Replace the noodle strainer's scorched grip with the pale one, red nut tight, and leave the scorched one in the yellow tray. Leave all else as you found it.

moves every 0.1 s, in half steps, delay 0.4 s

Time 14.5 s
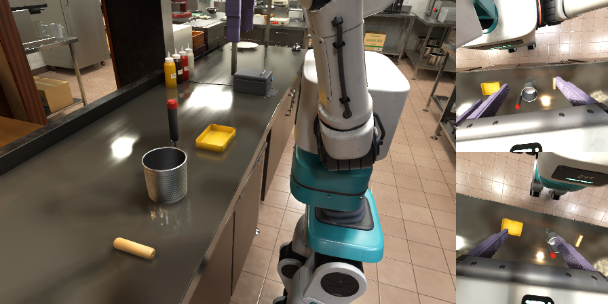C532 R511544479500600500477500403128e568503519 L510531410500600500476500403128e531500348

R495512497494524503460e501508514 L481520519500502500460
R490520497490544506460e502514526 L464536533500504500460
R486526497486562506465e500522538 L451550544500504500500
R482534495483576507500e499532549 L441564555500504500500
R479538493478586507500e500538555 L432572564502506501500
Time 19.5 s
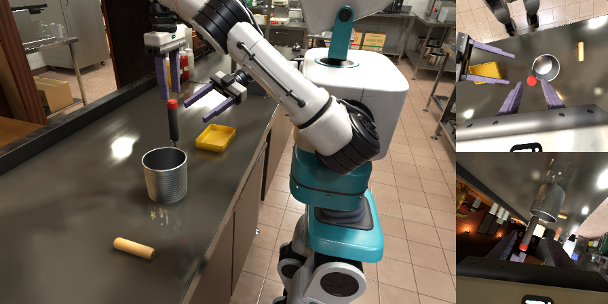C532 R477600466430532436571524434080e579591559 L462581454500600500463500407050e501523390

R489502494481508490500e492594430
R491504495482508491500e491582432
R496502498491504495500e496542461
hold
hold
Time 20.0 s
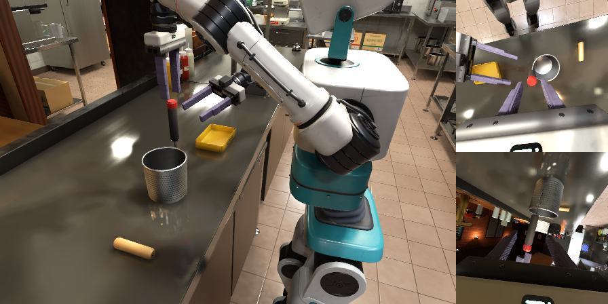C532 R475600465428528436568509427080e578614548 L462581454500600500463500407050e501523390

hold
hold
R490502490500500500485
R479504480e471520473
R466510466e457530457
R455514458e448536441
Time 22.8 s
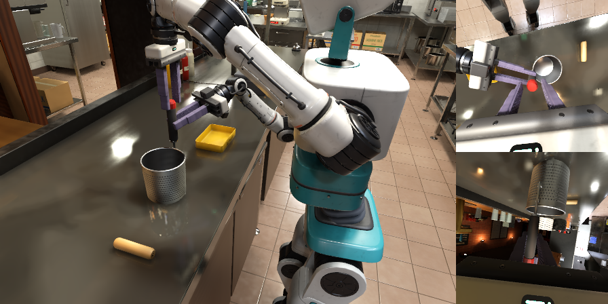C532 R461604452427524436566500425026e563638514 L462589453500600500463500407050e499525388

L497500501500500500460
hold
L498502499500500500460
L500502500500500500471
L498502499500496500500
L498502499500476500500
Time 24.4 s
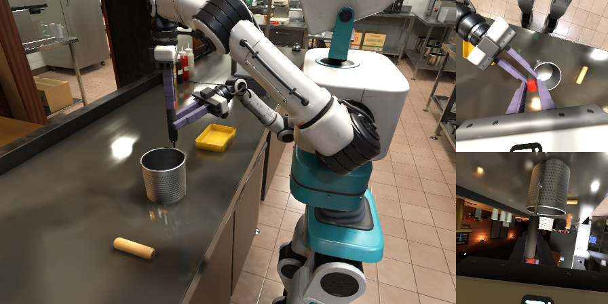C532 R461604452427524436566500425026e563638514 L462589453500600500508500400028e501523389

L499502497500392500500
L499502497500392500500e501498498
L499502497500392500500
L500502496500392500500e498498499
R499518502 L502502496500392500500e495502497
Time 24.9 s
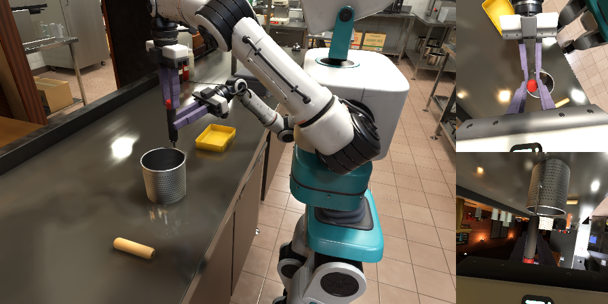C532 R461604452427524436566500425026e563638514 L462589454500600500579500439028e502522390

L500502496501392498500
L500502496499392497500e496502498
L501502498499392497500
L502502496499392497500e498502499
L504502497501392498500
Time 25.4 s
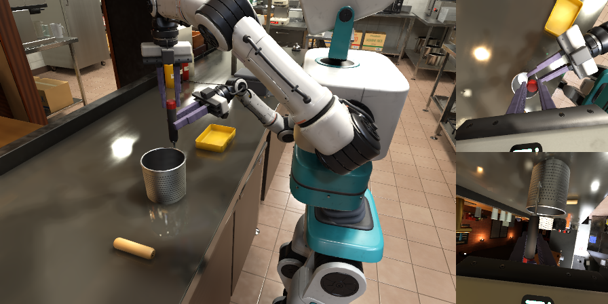C532 R461604452427523436566500425026e564638514 L462589454499600500593501536028e502521390

L504502497501392498500e499500497
L503502499499392497500e494506499
L503502499499392497500
L503502499501392498500e500500500
L504502500501392498500
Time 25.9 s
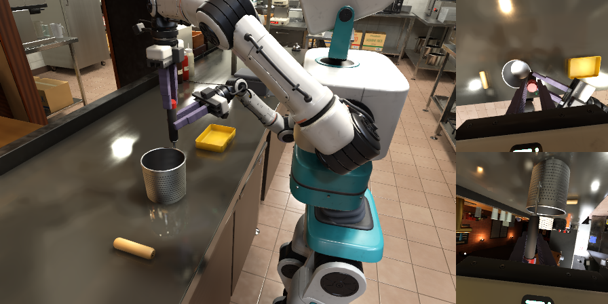C532 R461604452427523436566500425026e564638514 L462589453499600500518500598028e502521390

L502502501501392498500e496504498
L502502501501392498500
L502502501501394498500
L502502501501394498500
L501502503501400498510
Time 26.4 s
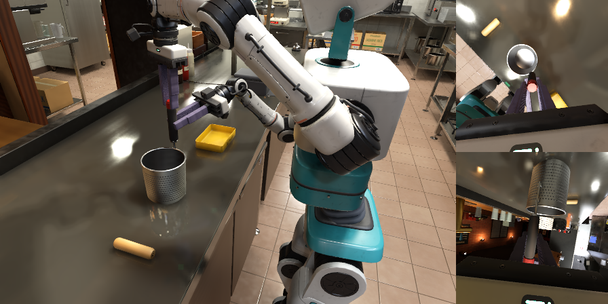C532 R461604452427523436566500425026e564638514 L462589453499600500433500574028e503521390

L501502503501436498500
hold
L500502500
hold
hold
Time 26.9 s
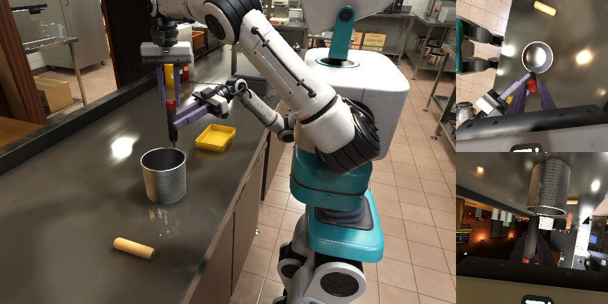C532 R461604452427523436566500425026e564638514 L462589453499600499402499478028e505519392

L497500501500508500500
L497500501500546500500
L497500501500586500500
L498502499500606500500
L498502499500610500500
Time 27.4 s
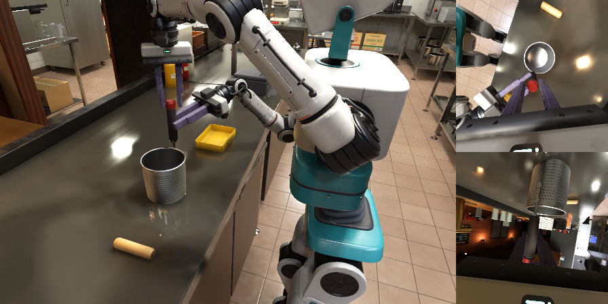C532 R461604452427523436566500425026e564638514 L462589453500600500403500475038e505519392

L498502499500608500500
L499502502500608500500
L499502502500610500500e487514495
L497500501500610500500
L497500501500608500500
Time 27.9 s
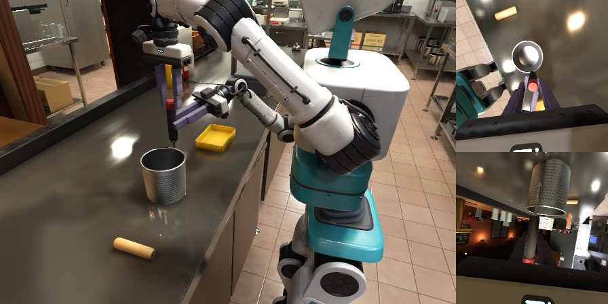C532 R461604452427523436566500425026e564638514 L462589453500600500418500557038e501522389

L498502499500608500500
L500502500500608500500
L499500502500610500500
L498502499498610499500e491512500
L498502499500608500500
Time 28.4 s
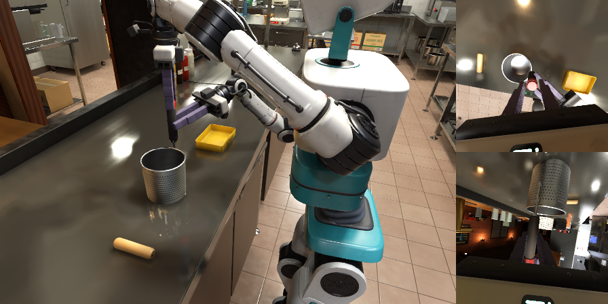C532 R461604452427523436566500425026e564638514 L462589453500600500506500600038e497526387

L499502502501608498500
L497500501500610500500
L497502501500610500500
L500502500500608500500
L500502500500608500500e496508500
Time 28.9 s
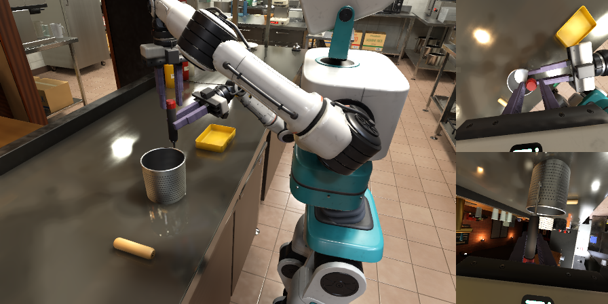C532 R461604452427523436566500425026e564638514 L462589453500600500589500546038e494530386

L498500499500610500500
L497500501500610500500
L497502501498608499500
L497502501498608499500
L499500502500610500500
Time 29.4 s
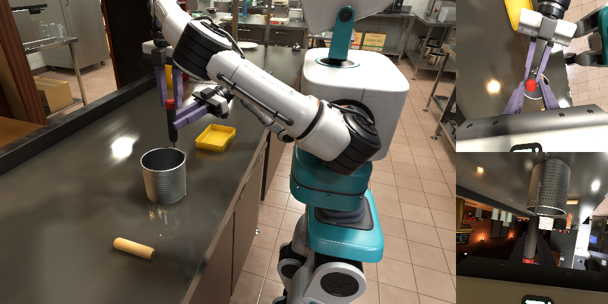C532 R461604452427523436566500425026e564638514 L462589453500600500585500447038e492534385

L500502500500610500500
L498502499500608500461
L498502499500608500500e498504499
L498500499500602500500
L499500502500564500500
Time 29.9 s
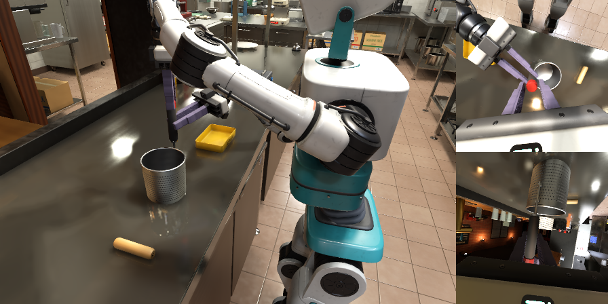C532 R461604452427523436566500425026e564638514 L462589453500600500497500400038e490538386

L499500502500522500500
hold
hold
hold
hold
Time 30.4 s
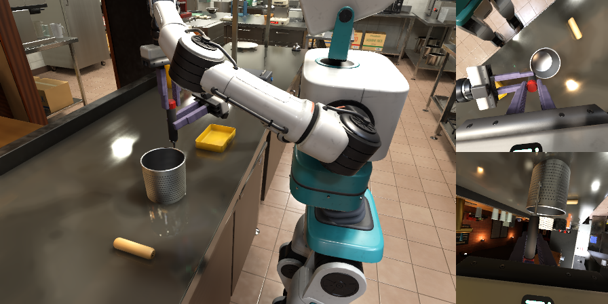C532 R461604452427524436566500425026e564638514 L462590453500600500427500432028e489540385

L497500501500456500500
L497500501500410500500
L498500499500394500500
L498500499500396500500
L498500499500394500500
L498500499498394499500
L498500499498394499500e508484502
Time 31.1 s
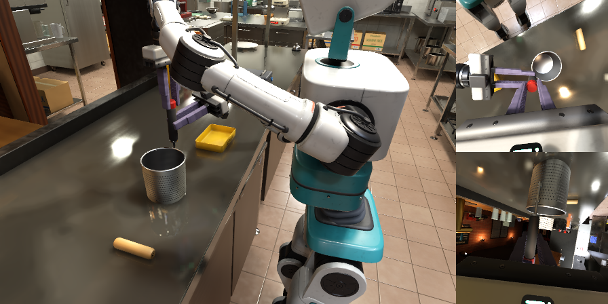C532 R461604452427523436566500425026e564638514 L462590453500600500452500412028e489539386

L499500497498394499500
L499500497498394499500
L499500497498394499500
L499500497499394497500
L502500496499394497500e511482501
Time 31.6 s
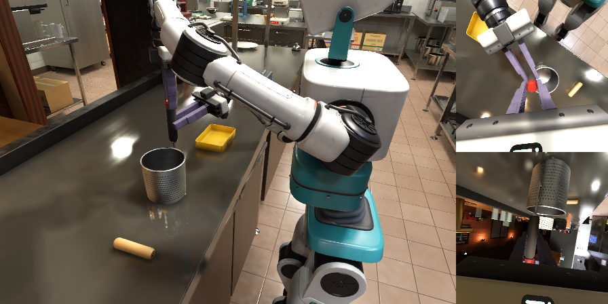C532 R461604452427523436566500425026e564638514 L462589454500600500548501412028e490536385

L502500496499394497500
L502500496499394497500
L502500496499394497500
L504500497501394498500
L504500497501394498500
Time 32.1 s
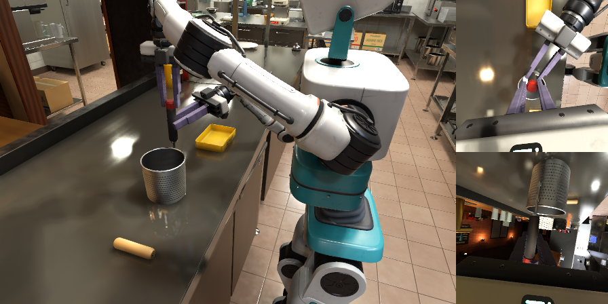C532 R461604452427523436566500425026e564638514 L462589454499600500600501493028e493533386

L503500499501396498500
L503500499502396496500e512484504
L503500499502394496500
L504500500501394498500
L504500502501394498500
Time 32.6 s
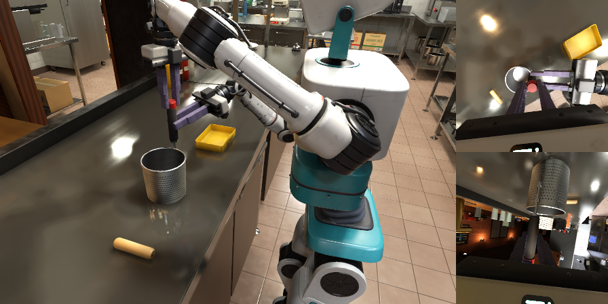C532 R461604452427523436566500425026e564638514 L462589453499600500559501581028e495529386

L504500502501394498500
L502500501503396499500e517482507
L504500502503396499500
L503500504503394499500
L501500503503394499500
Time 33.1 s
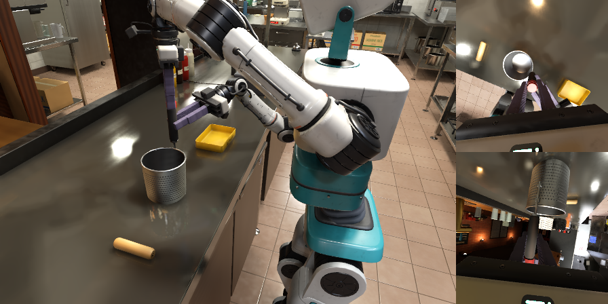C532 R461604452427523436566500425026e564638514 L462589453499600499464500593028e498525388

L501500503503402499510
L501500503502440501500
L501500503500478500500
hold
L499500502
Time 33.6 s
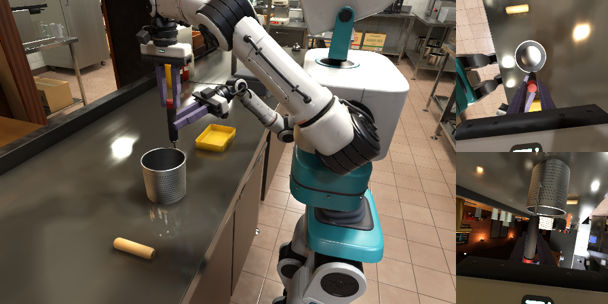C532 R461604452427523436566500425026e564638514 L462589453500600499402500520028e503521390

hold
L497502501502508501500
L498502499500546500500
L498500499500588500500
L497500501500606500500e487510491
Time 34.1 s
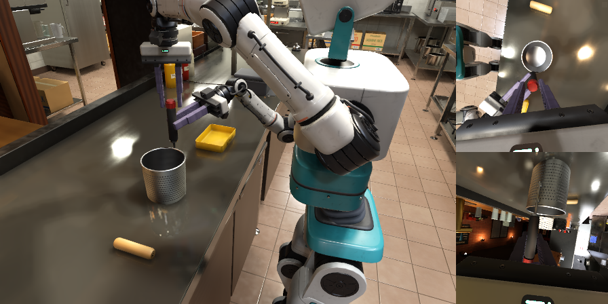C532 R461604452427523436566500425026e564638514 L462589453500600499400500492038e504520391

L497502501500610500500
L497502501500610500500
L498502499500608500500
L498502499500608500500
L499502502500610500500
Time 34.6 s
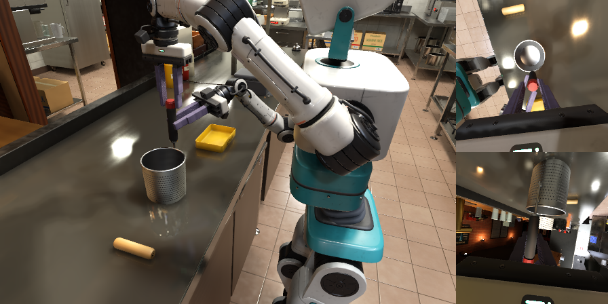C532 R461604452427523436566500425026e564638514 L462589453500600500411500545038e501522389

L497500501500610500500
L497500501500608500500e490512497
L498502499500608500500
L500502500500610500500
L500502500500610500500
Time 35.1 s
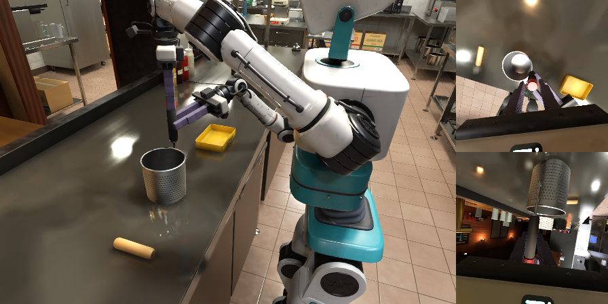C532 R461604452427523436566500425026e564638514 L462589453500600500494500600038e497526387

L498502499500608500500
L497500501500608500500
L499502502498608499500e495510504
L499502502498610499500
L499502502500610500500
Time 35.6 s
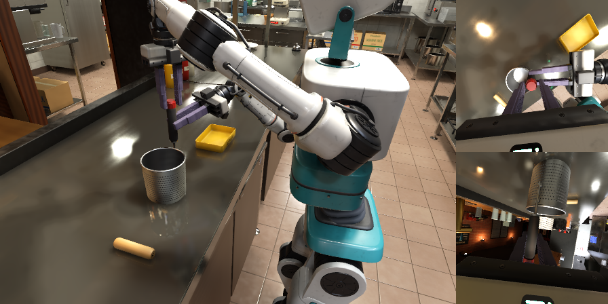C532 R461604452427523436566500425026e564638514 L462589453500600500583500556038e494531385

L498500499500608500500
L498500499500608500500
L497502501500610500500
L498502499498610499500
L498502499498608499500e498508504
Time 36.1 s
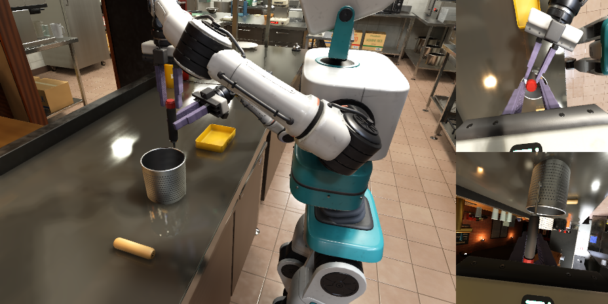C532 R461604452427523436566500425026e564638514 L462589453500600500591500458038e492534385

L499500502500608500500
L499500502500610500500
L498502499500610500462
L497502501500608500500
L498500499500600500500
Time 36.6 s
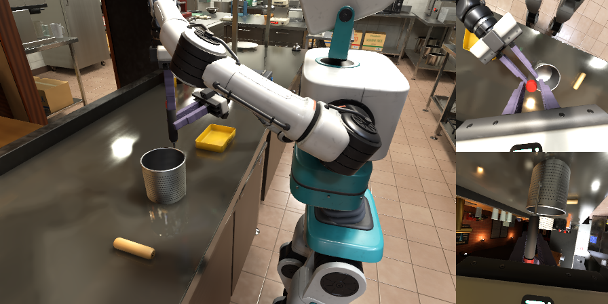C532 R461604452427523436566500425026e564638514 L462589453500600500510500401038e490538385

L500500500500564500500
hold
L499502502
L499502502500500500500
hold
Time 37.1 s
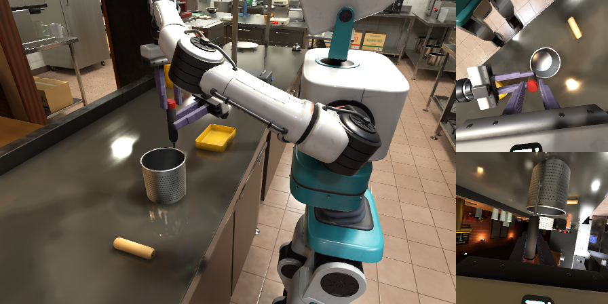C532 R461604452427523436566500425026e564638514 L462589453500600500421500438029e489541385

hold
L497502501500454500500
L497502501500408500500e505484503
L497502501500392500500
L498502499500392500500
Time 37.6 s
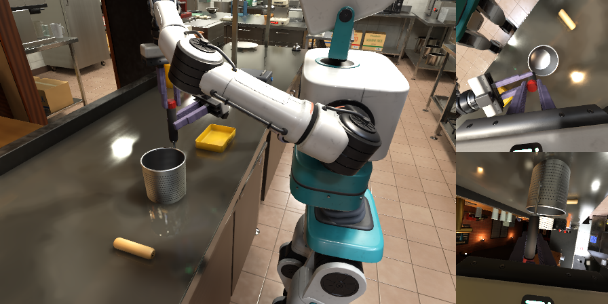C532 R461604452427523436566500425026e564638514 L462589453500600500415500447028e488541385

L498502499500392500500
L498502499499390497500
L498502499499390497500
L498502499499390497500
L498502499499390497500
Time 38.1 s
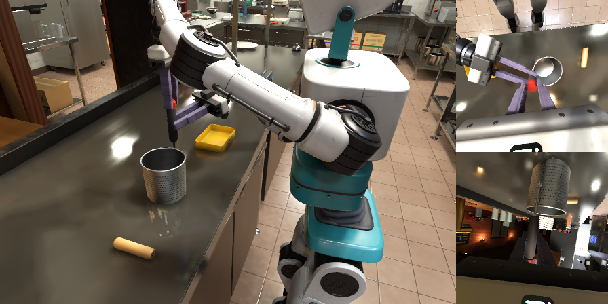C532 R461604452427523436566500425026e564638514 L462589453499600500484500401028e490538385

L499502497499392497500e509484500
L499502497499392497500
L501502498499390497500
L502502496501390498500
L502502496501392498500
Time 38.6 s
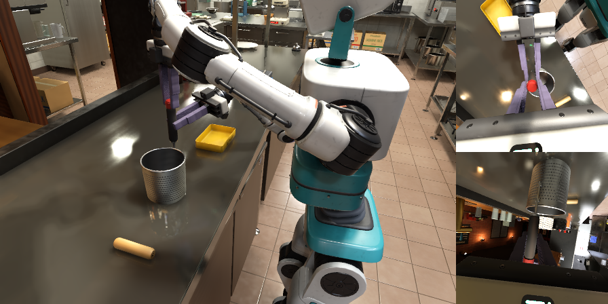C532 R461604452427523436566500425026e564638514 L462589454499600500577501436028e491536385

L502502496502392496500
L501504498502390496500e511484501
L501504498502390496500
L503504499502392496500
L503504499501392498500
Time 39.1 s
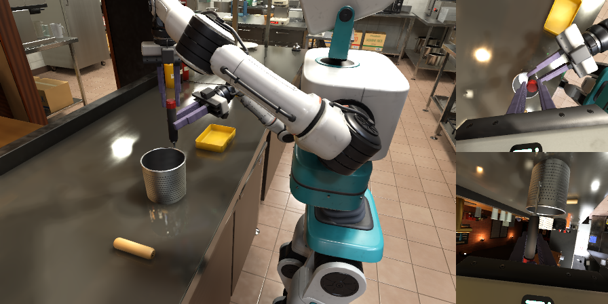C532 R461604452427523436566500425026e564638514 L462589454499600500594502533028e493532386

L503502499501390498500
L503502499503390499500
L503502499503392499500
L502502501503392499500e516480504
L502504501503392499500
